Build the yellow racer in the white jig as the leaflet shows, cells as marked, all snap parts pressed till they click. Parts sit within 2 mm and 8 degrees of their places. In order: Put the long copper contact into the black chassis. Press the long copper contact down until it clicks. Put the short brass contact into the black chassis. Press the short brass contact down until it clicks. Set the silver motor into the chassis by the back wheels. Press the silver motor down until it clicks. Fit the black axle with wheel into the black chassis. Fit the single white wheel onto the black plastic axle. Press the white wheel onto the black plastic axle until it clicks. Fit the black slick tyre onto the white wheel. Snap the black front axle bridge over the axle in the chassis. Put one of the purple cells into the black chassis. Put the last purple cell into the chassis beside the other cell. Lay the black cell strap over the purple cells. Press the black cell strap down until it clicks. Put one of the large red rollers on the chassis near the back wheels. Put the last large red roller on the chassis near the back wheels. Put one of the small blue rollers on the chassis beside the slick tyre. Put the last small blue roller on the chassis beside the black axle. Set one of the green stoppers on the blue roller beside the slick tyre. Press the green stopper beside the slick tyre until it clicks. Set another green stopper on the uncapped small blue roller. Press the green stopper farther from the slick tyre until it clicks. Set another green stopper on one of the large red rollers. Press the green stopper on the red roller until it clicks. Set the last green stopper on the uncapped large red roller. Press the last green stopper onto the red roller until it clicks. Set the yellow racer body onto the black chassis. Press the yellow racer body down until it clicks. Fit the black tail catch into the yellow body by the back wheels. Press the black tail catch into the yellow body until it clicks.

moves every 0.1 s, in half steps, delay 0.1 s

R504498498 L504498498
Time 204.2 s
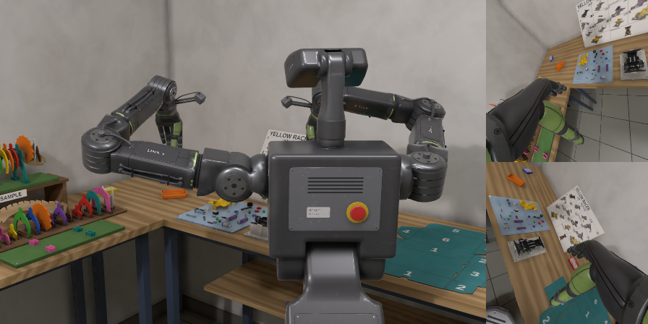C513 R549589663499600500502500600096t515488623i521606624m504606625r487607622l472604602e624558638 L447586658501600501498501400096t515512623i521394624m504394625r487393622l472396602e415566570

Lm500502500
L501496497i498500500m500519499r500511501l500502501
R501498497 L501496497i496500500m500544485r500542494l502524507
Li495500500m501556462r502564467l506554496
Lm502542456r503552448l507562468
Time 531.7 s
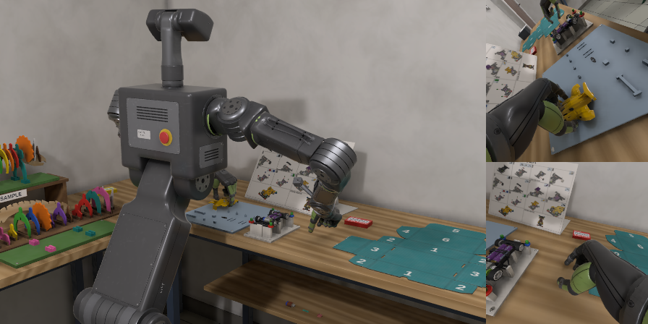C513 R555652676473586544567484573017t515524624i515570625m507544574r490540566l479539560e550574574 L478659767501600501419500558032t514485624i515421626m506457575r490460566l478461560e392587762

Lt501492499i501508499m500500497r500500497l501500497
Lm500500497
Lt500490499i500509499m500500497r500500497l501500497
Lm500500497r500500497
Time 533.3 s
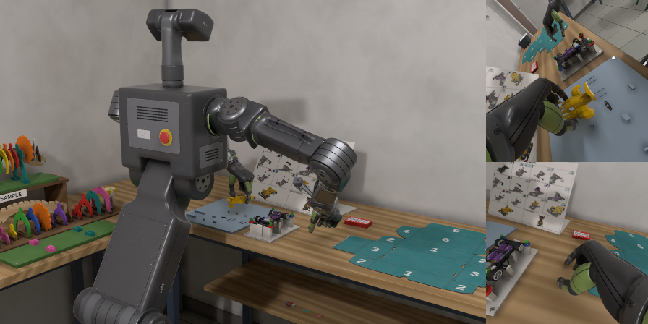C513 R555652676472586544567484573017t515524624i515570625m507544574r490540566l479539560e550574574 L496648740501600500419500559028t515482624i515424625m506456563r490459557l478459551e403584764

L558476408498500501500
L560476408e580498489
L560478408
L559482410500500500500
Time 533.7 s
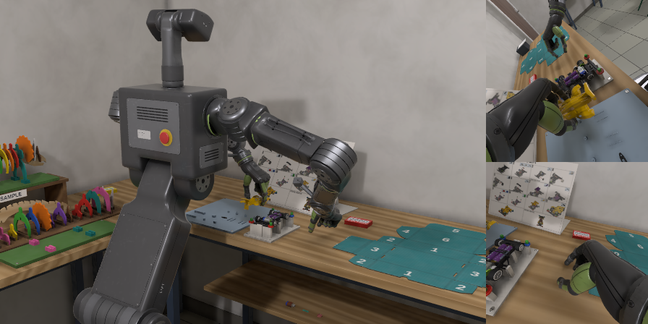C513 R555652676472586544567484573017t515524624i515570625m507544574r490540566l479539560e550574574 L509644719500600499419500559028t515482624i515424625m506455563r490458556l478459551e419585762

L550488419
L542496433
L529508456
L514516475
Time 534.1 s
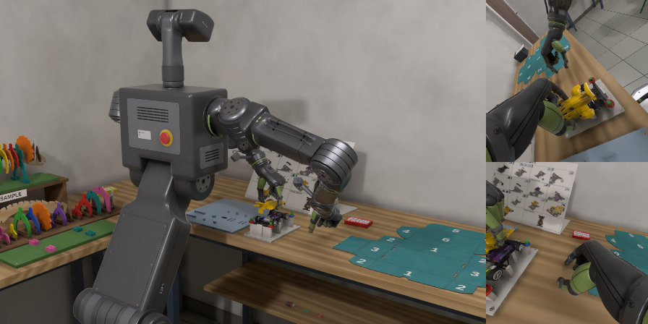C513 R555652676472585544567484573017t515524624i515570625m507544574r490540566l479539560e550574574 L520642702499600499419500559028t515482624i515424625m506455563r490458556l478459551e435586756

L503512489
hold
hold
hold
hold
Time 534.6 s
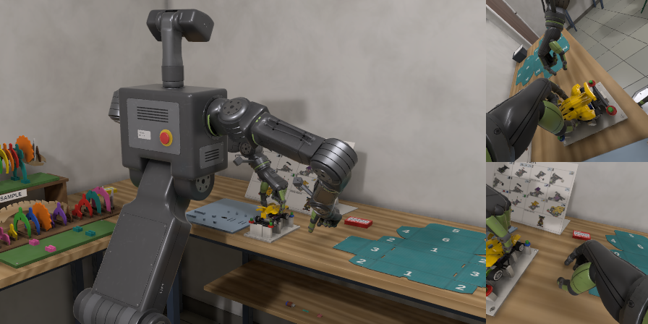C513 R555652676473586544567484573017t515524624i515570625m507544574r490540566l479539560e550574574 L521645700499600499419500559030t515484624i515422625m506455563r490458556l478459551e438588754

L500498500499500503500
L500498500498498505500
L500500500497498504500
L498506501
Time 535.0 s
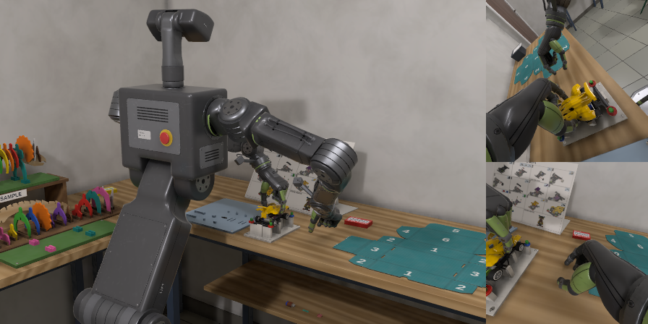C513 R555652676473586544567484573017t515524624i515570625m507544574r490540566l479539560e550574574 L522645700497600498419499558031t515484624i515422625m506455563r490458556l478459551e439588754

L498508501
L497508499
L497508499
L497508499
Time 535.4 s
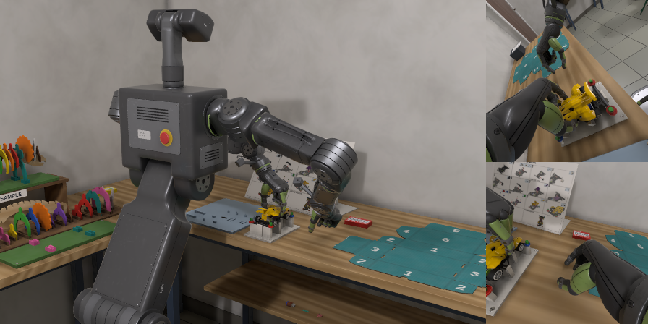C513 R555652676473586544567484573017t515524624i515570625m507544574r490540566l479539560e550574574 L522647701497600498419499558031t515484624i515422625m506455563r490458556l478459551e439589753

L497506499
L497504499
hold
L498500501
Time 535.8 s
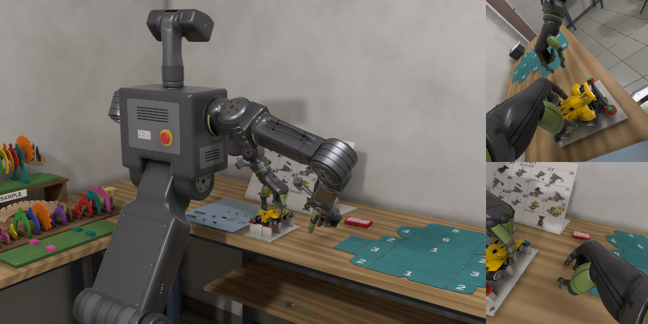C513 R555652676472585544567484573017t515524624i515570625m507544574r490540566l479539560e550574574 L522649701497600498419499558031t515484624i515422625m506455563r490458556l478459551e439590753

L498500501
L497502499
hold
L497498499
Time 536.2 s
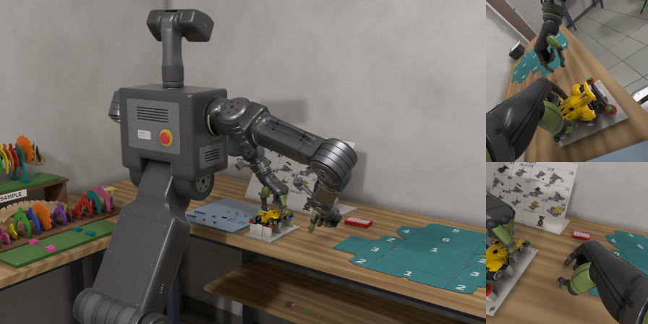C513 R555652676473586544567484573017t515524624i515570625m507544574r490540566l479539560e550574574 L522649701497600498419499558031t515484624i515422625m506455563r490458556l478459551e439590753

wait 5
Lt499492499r500499500
Lt500496500i501504500
Lt500501500i500499500r500501500
Lt501502500i500497500r500501500
Lt501504500i500496500
Lt500503500i500497500
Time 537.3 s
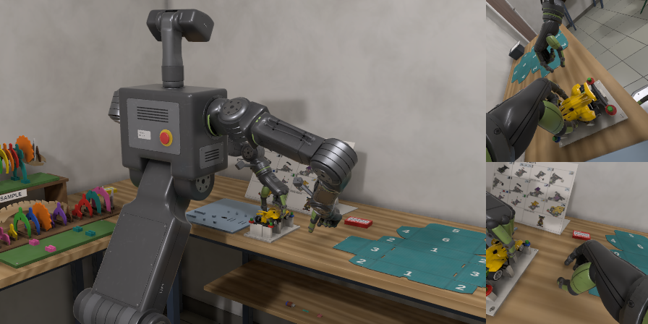C513 R555652676473586544567484573017t515524624i515570625m507544574r490540566l479539560e550574574 L522649701497600498419499558033t514486624i515420625m506455563r490458556l478459551e439590753

Lm500501502r500500502l500501501
Lt500501500m500501506r500500504l500501503
Lr500501503l500501503
Lm500500506r500501506l501501505
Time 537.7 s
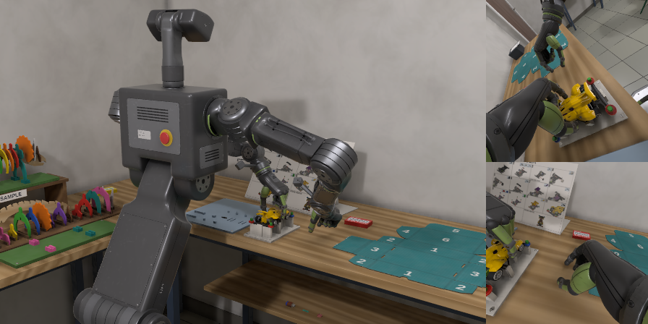C513 R555652676473585544567484573017t515524624i515570625m507544574r490540566l479539560e550574574 L522649701497600498419499558037t515489624i515418625m506456565r490458558l478459552e439590753

Lm500500506
L497494499r500500504l500500503
L497490499r500500502l500500502
L498482501m500500501r500500502l500500502
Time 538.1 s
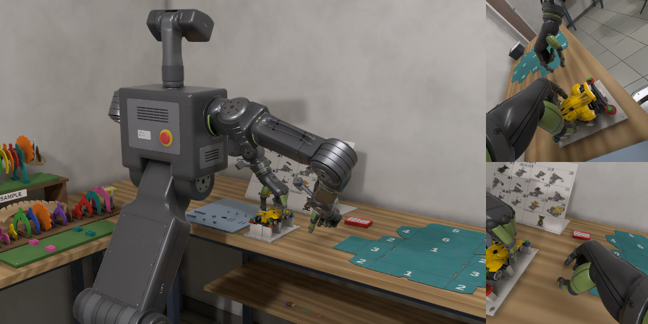C513 R555652676472586544567484573017t515524624i515570625m507544574r490540566l479539560e550574574 L522649701497600498419499558037t515489624i515418625m506456573r490460564l479460557e439590753

L497474499
L497474499
L497478499
L497486499
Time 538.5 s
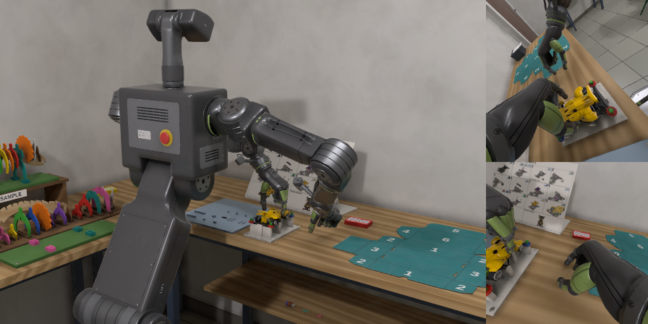C513 R555652676472586544567484573017t515524624i515570625m507544574r490540566l479539560e550574574 L522644701497600498419499558037t515489624i515418625m506456574r490460566l478460559e439588754

hold
hold
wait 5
L496498497t500495500i500505500
L495498496
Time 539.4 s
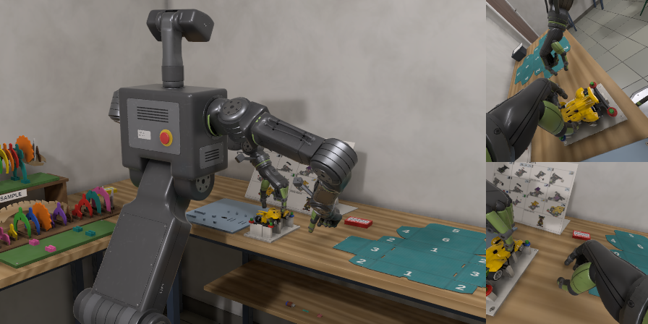C513 R555652676473585544567484573017t515524624i515570625m507544574r490540566l479539560e550574574 L522643700497600498419499558037t515489624i515418625m506456574r490459566l478460559e439587754

L493498495502500499500i500505500
L493498495t500496500i500505500
L494496497501500497500t500496500i500505500
L495496496i500505500
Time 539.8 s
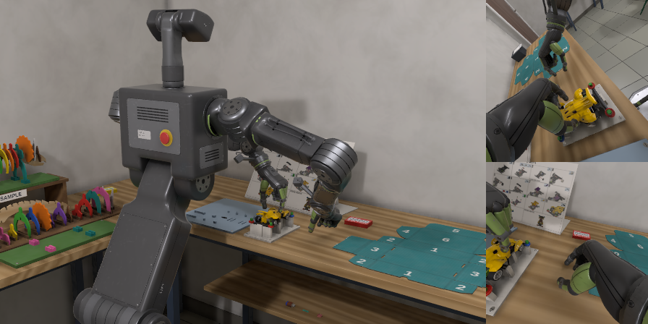C513 R555652676473585544567484573017t515524624i515570625m507544574r490540566l479539560e550574574 L521643699497600498419499558028t515483624i515424625m506456574r490459566l478460559e439587754

L495498494t500496500i500505500
L492498493502500499500t500496500i500505500
L493496495t500496500i500505500
L495496496501500497500t500496500i500505500
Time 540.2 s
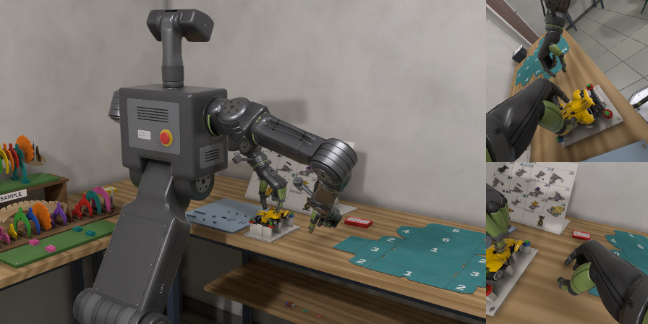C513 R555652676472585544567484573017t515524624i515570625m507544574r490540566l479539560e550574574 L520643698498600499419499558021t515479624i515430625m506456574r490459566l478460559e438588754

L495496494501500497500t500496500i500505500
L492496493t500496500i500505500
L493496495502500499500t500496500i500505500
L496496497501500497500t500495500i501505500
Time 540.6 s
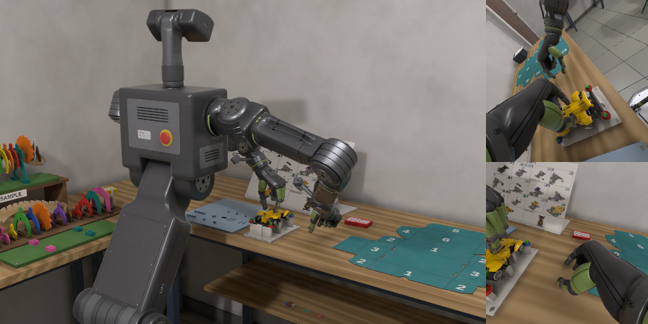C513 R555652676473586544567484573017t515524624i515570625m507544574r490540566l479539560e550574574 L519642697500600500419500558014t515474624i515436626m506456574r490459566l478460559e438588754

L497494499501500497500t500495500i501505500
Lt500495500i501505500
L497494499t499495500i500505500
Lt499495500i500505500
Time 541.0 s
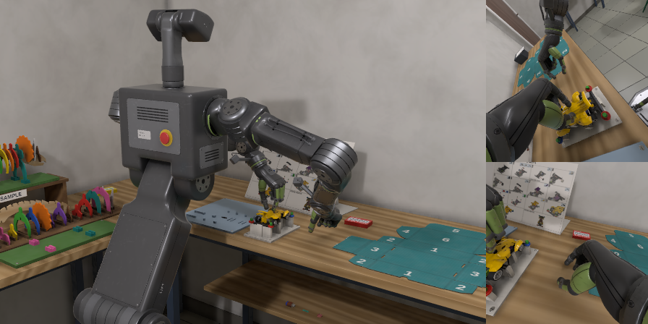C513 R555652676473586544567484573017t515524624i515570625m507544574r490540566l479539560e550574574 L519642697501600500419500558005t515469624i516442626m506456574r490459566l478460559e437588755

Lt500495500i500505500
L498500501t500495500i500506500
L498506501t500495500
L497510499t500495500
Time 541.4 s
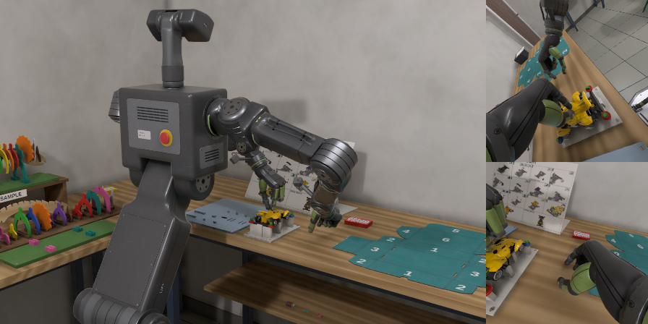C513 R555652676473585544567484573017t515524624i515570625m507544574r490540566l479539560e550574574 L519642697501600500419500558000t515463625i516447626m506456574r490459566l478460559e437588755

L497510499t500495500i500501500
L496512500t501492497i501508497
L494516501m500500499r500500499l501500499
L494520501m500500498r500500498
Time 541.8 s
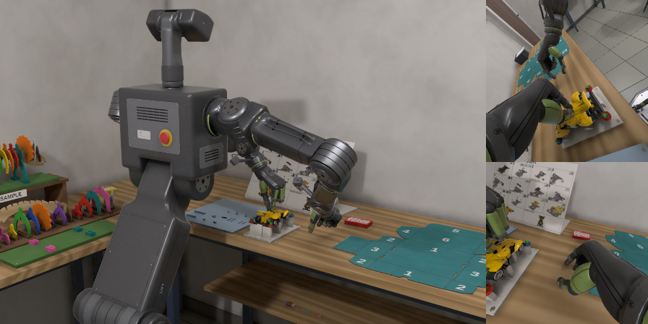C513 R555652676473586544567484573017t515524624i515570625m507544574r490540566l479539560e550574574 L519643697502600500419501558000t515461625i517450625m506456574r490459566l478460559e437588754

L494524501l500500498
L494526501m500500498r500500498
L492530502
hold
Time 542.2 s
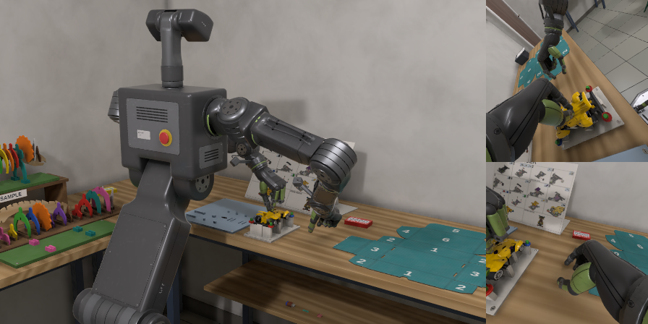C513 R555652676473586544567484573017t515524624i515570625m507544574r490540566l479539560e550574574 L520643697503600500419502558000t515462624i517452625m506456571r490460563l478460557e437589754

L500500500500500500500
hold
L500502500
hold
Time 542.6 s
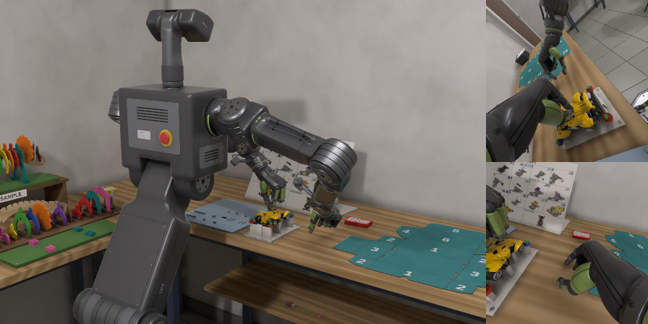C513 R555652676473585544567484573017t515524624i515570625m507544574r490540566l479539560e550574574 L520643697503600500419502558000t515461624i518454624m506456571r490460563l478460557e438589754

hold
hold
hold
hold
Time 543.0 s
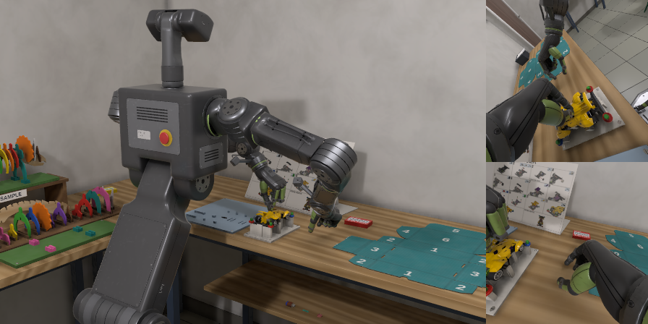C513 R555652676473586544567484573017t515524624i515570625m507544574r490540566l479539560e550574574 L520643697503600500419502559000t515461624i518454624m506456571r490460563l478460557e437589754

hold
hold
hold
hold
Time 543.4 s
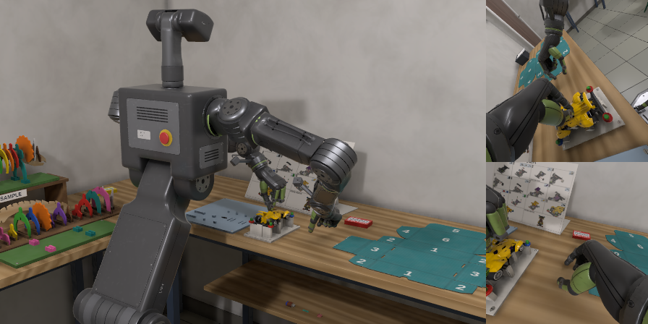C513 R555652676473586544567484573017t515524624i515570625m507544574r490540566l479539560e550574574 L520643697503600500419502559000t515461624i518454624m506456571r490460563l478460557e437589754

hold
hold
hold
hold
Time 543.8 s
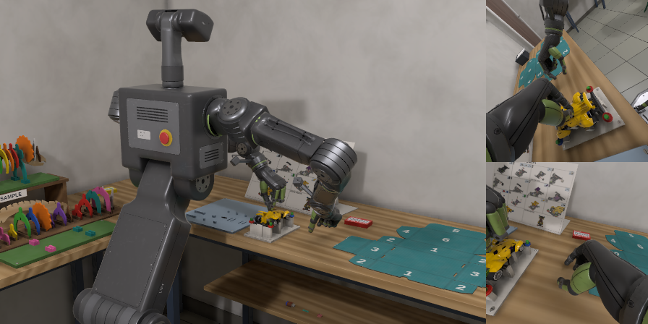C513 R555652676473586544567484573017t515524624i515570625m507544574r490540566l479539560e550574574 L520643697503600500419502559000t515461624i518454624m506456571r490460563l478460557e437589754

hold
hold
hold
hold
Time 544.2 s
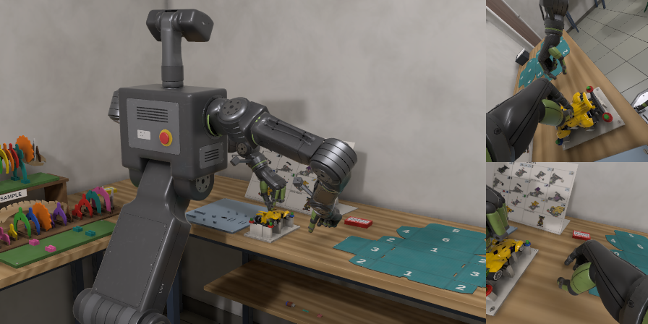C513 R555652676473586544567484573017t515524624i515570625m507544574r490540566l479539560e550574574 L520643697503600500419502559000t515461624i518454624m506456571r490460563l478460557e437589754

hold
hold
hold
hold
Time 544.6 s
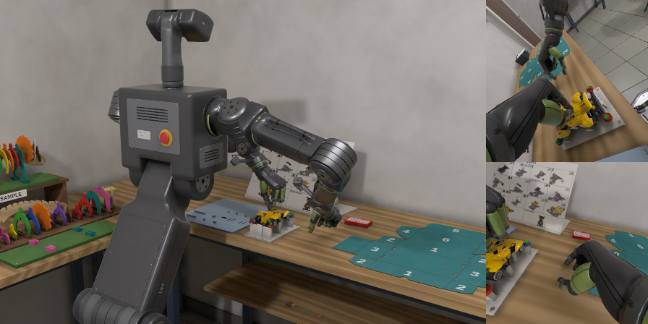C513 R555652676473586544567484573017t515524624i515570625m507544574r490540566l479539560e550574574 L520643697503600500419502559000t515461624i518454624m506456571r490460563l478460557e437589754

hold
hold
hold
hold
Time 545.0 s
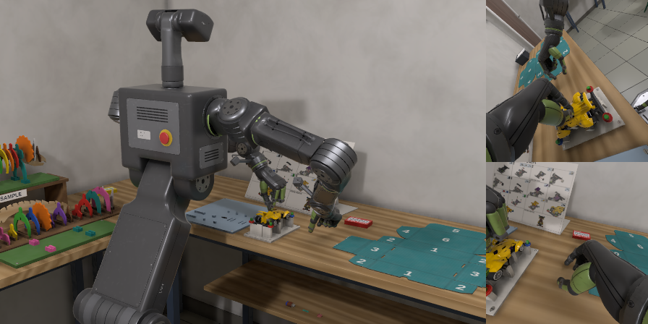C513 R555652676473586544567484573017t515524624i515570625m507544574r490540566l479539560e550574574 L520643697503600500419502559000t515461624i518454624m506456571r490460563l478460557e437589754

hold
hold
hold
hold
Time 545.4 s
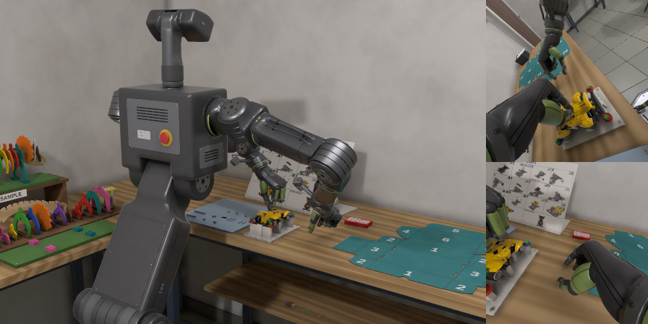C513 R555652676473586544567484573017t515524624i515570625m507544574r490540566l479539560e550574574 L520643697503600500419502559000t515461624i518454624m506456571r490460563l478460557e437589754

L498498501
L498494501t501496499i500499500
Lt501501500i499493502m500500502r500500502l501500501
L497496499t501506500i498488501m500500503l500500502
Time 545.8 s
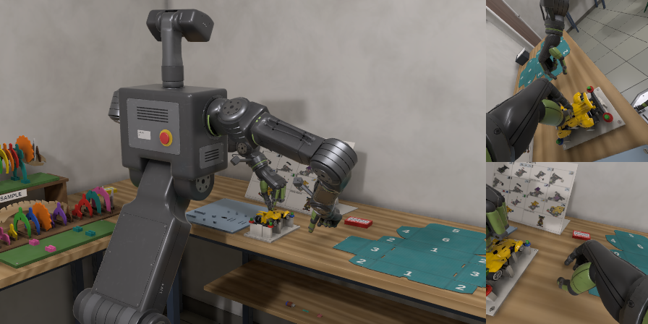C513 R555652676472585544567484573017t515524624i515570625m507544574r490540566l479539560e550574574 L520642697502600500419502559000t514461624i517452624m506456571r490460563l478460557e438589754

Li499489501
Lr500500502
hold
Lt500503501i499495501
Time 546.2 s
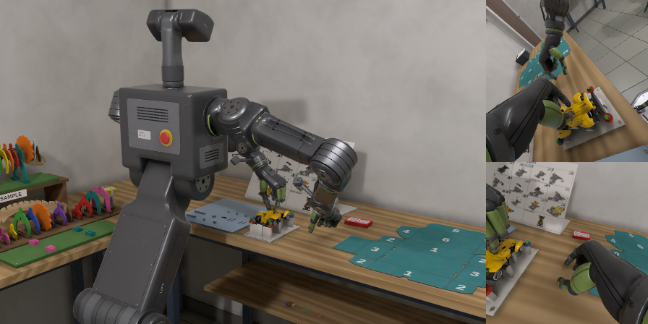C513 R555652676473586544567484573017t515524624i515570625m507544574r490540566l479539560e550574574 L520642697503600500419502558003t515466624i516440626m506456574r490460566l478460559e437589754

Lt499514503i498483502
Lt499530502i498468501
Lt500539499i499461498
Lt501533496i501470496l501501501
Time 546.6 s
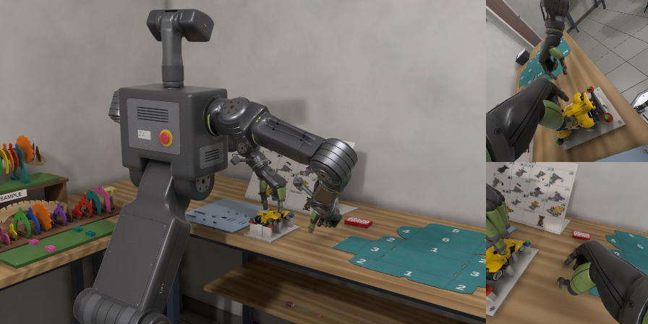C513 R555652676472586544567484573017t515524624i515570625m507544574r490540566l479539560e550574574 L520642697503600500419502558035t514486627i514417628m506456574r490460566l478460559e437589754

hold
hold
hold
Lt500501500
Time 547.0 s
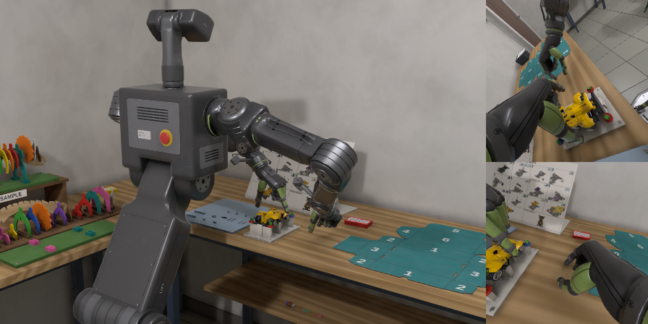C513 R555652676473585544567484573017t515524624i515570625m507544574r490540566l479539560e550574574 L520642697503600500419502558072t515512623i515394624m506456574r490460566l479461560e437589754

R499498498
R501498497500502500500 L502498499500502500500 B499500503
R505498493 L507498496 B497501507
R510498488500504500500 L513498495500504500500 B494502511
R511496487500506500500 L517498493500506500500 B492502514
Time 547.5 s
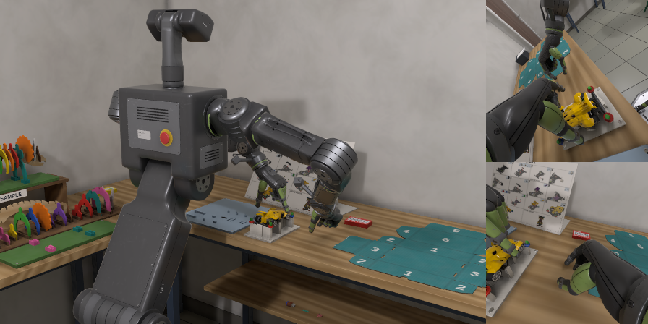C513 R556652677472585544567484573017t515524624i515570625m507544574r490540566l479539560e550574574 L521642697502600500419502558072t515512623i515394624m506456574r490460566l479461560e437589753

R515496485500506500500 L520496492499508498500 B491502516
R519498481500508500500 L524496490499508498500 B490502518
R522498482500508500500 L529498491500508500500 B489503520
R522498482499508498500 L529498491500508500500 B489503521
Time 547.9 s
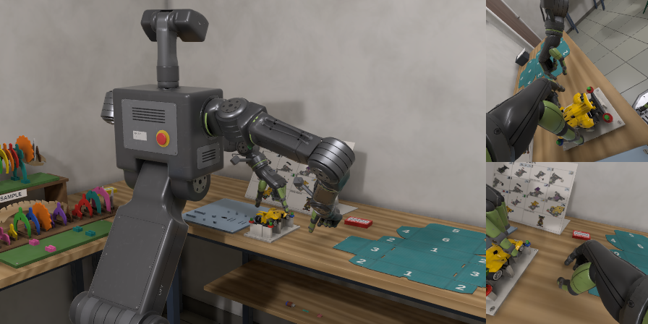C513 R556652676472585544567485572017t515524624i515570625m507544574r490540566l479539560e548573574 L520642697503600499419502559072t515512623i515394624m506456574r490460566l479461560e434588748

R520498483499508498500 L526498493500508500500 B490503521
R518498484500508500500 L523498492500508500500 B490502519
R517498484500508500500 L523498492500506500500 B491502517
R515498485502506499500 L519498492501506497500 B492502515
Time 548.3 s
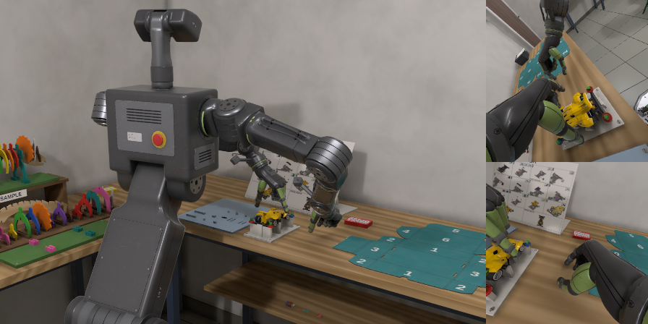C513 R555652676472586544567485573017t515524624i515570625m507544574r490540566l479539560e547573575 L520642697502600500419502559072t515512623i515394624m506456574r490460566l479461560e431588740

R511498490500504500500 L513498495 B494501512
R506496495 L507498496500502500500 B496501508
R503498496500502500500 L504498498
hold
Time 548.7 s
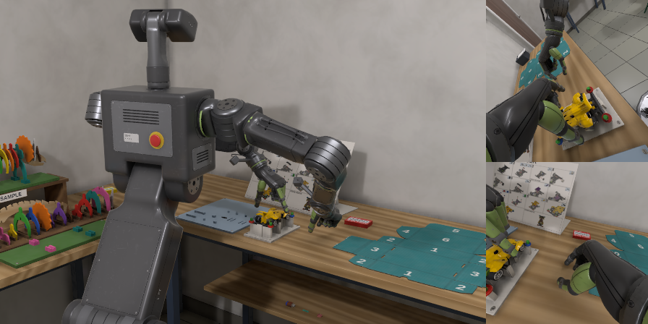C513 R555652676472586544567485573017t515524624i515570625m507544574r490540566l479539560e546573575 L520642697503600500419502558072t515512623i515394624m506456574r490460566l479461560e429588736

hold
hold
hold
L492488502500490500500t500495501i500502501
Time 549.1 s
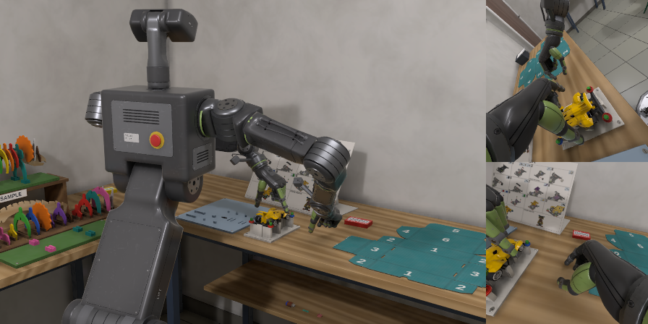C513 R555652676472585544567484572017t515524624i515570625m507544574r490540566l479539560e546573575 L520642697502600500419502558072t515512623i515394624m506456574r490460566l479461560e429588735

L488480507500478500500t500484501i500511502
L480486513500464500500t500484500i500511502
L474496518500452500500t500487496i500512501
L472500519500446500500t500490490
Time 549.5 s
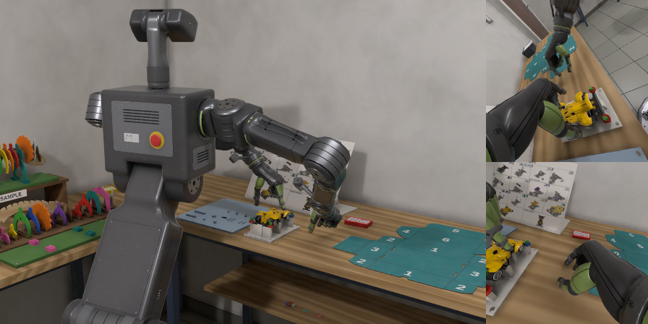C513 R555652676472585544567484572017t515524624i515570625m507544574r490540566l479539560e546573575 L518640698502600500411502545054t515499624i515405627m506456574r490460566l479461560e426587738

L472502519500444500500t501489484i500502498
L472502519500444500500t501490486i500505490
L472504519500444500500t501489491i500509485
L472504519500444500500t501490497i501510483
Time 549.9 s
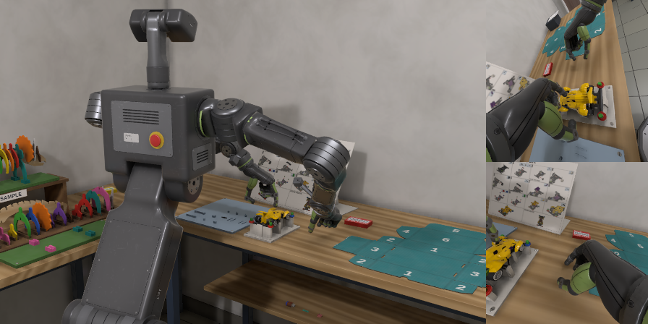C513 R555652676472585544567484572017t515524624i515570625m507544574r490540566l479539560e546573575 L512640703502600500400502505036t516485610i515412624m506456574r490460566l479461560e419591740

L474504518500444500500t500495499i501509489
L474506518500444500500t500497500i501510496
L474510518500444500500t500499499i500500501r500500499l500500499
L472512519500444500500t501491498i501504499m500500498r500500497l500500498
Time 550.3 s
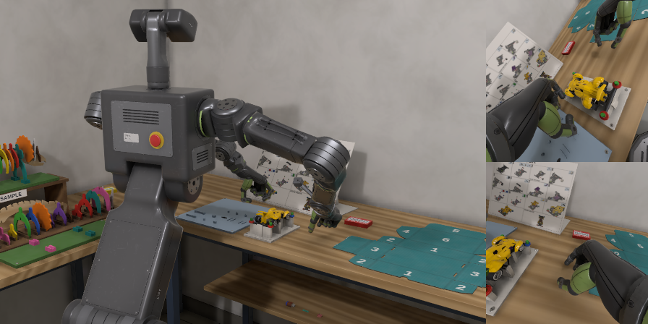C513 R555652676472585544567484572017t515524624i515570625m507544574r490540566l479539560e546573575 L507642707502600500407502463021t517477607i516426608m506456574r490460566l479461560e415598737

L472512519500446500500t500501500i500503499m500501500r499500500l500499500
L472512519500446500500t500502501i500503499r500500501l500500501
L474514518501444502500t500498499i501508497m500500499r499500500l500499500e513520477
L472514519501444502500t500501500i500501500m500500501r500500501l500500501
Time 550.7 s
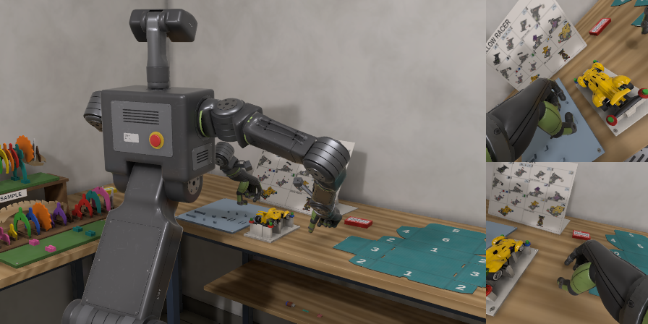C513 R555652676472585544567484572017t515524624i515570625m507544574r490540566l479539560e546573575 L501645712503600500430502428017t517475606i517429607m506457574r490460566l479461559e415605732

L472514519500446500500t500495498i501506498m500500499r500500499l500500499
L473514521500446500500t500503501i500497502m500500501r500500501l500500501
L474514518500444500500t500502501
L474512518500444500500e516516474
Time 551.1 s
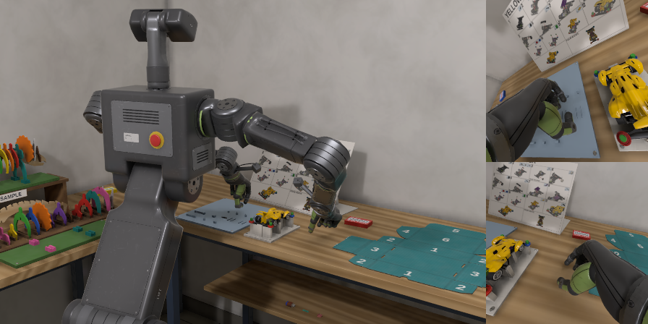C513 R555652676472585544567484572017t515524624i515570625m507544574r490540566l479539560e546573575 L496648717502600501466501406012t517473605i518434606m506457573r490460566l478461559e417610726

L472514519501446502500e517510480
L474512520500446500500l501500500e525478509
L474512520500446500500e534438543
L475510525500444500500e538424546
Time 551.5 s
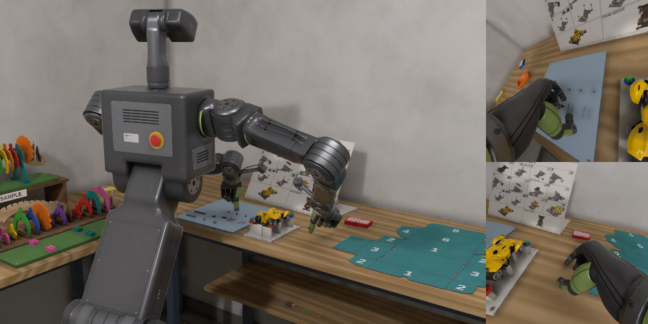C513 R555652676472585544567484572017t515524624i515570625m507544574r490540566l479539560e546573575 L490652721502600501508501400017t517475606i517430608m506456574r490460566l478461560e420611724

L474510523500444500500e531440529
L473510521499444498500e523458517
L473512521499444498500e516472510
L473512521499444498500e512482505
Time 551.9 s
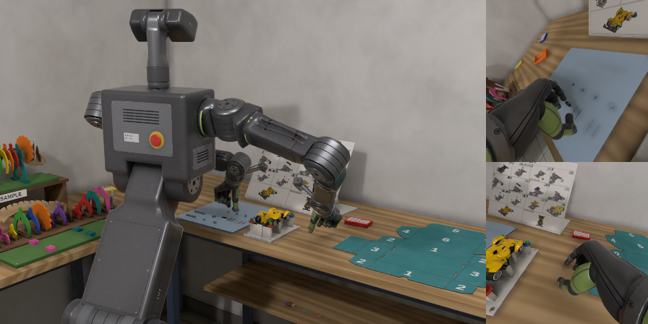C513 R555652676472585544567484572017t515524624i515570625m507544574r490540566l479539560e546573575 L485655726502600501548500413017t517475606i518430608m506456574r490460567l479461560e426598731

L474514518500448500500e507492501
L481520515500460500500e504504495
L487524509500474500500e504510491
L492516502500488500500
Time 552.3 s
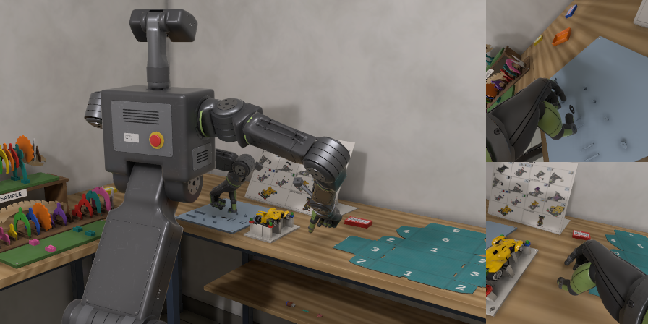C513 R555652676472585544567484572017t515524624i515570625m507544574r490540566l479539560e546573575 L480659731502600502578499437017t517475606i518430608m506456574r490460567l479461560e427596732

L496504500499496498500
hold
L497498499
hold
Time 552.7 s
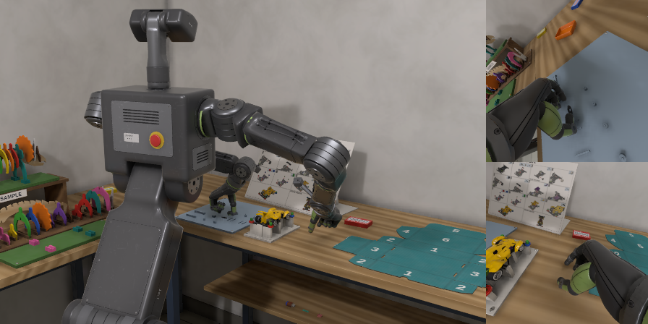C513 R555652676472585544567484572017t515524624i515570625m507544574r490540566l479539560e546573575 L479661731503600501581499442017t517475606i518430608m506456574r490460567l479461560e427597731

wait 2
L496500497499496503500
L496502497497494504500
L496504497
L497506499
